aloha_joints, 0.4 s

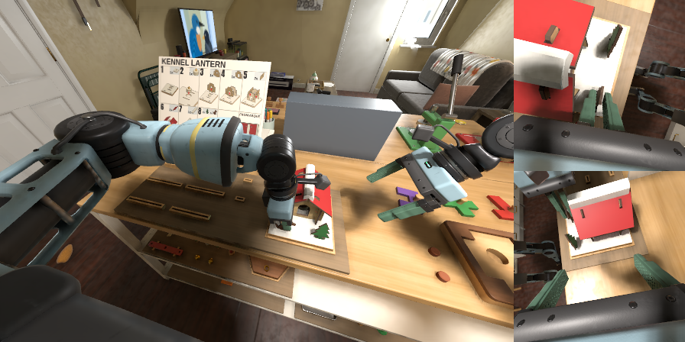R joints 127 53 -92 97 120 -68 -50, 538 -188 956, 0 57 -82, 100 -1 -1, 110. L joints 122 22 -95 104 92 -73 -9, 467 7 867, 0 -21 -98, -100 0 0, 13. Torso joints 359. Base. Head 15 42. Camera 211 22 1267, 72 19 -67, 26 -97 0
[2.130, 0.388, -1.661, 1.813, 1.607, -1.275, -0.153, 0.12, 2.210, 0.922, -1.610, 1.691, 2.100, -1.195, -0.874, 1.00, 0.359, 0.000, 0.000, 0.000, 0.262, 0.733]

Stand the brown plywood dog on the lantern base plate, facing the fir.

[2.236, 0.428, -1.613, 1.847, 1.712, -1.364, -0.158, 0.12, 2.219, 0.922, -1.606, 1.693, 2.102, -1.201, -0.869, 1.00, 0.356, 0.000, 0.000, 0.000, 0.262, 0.733]
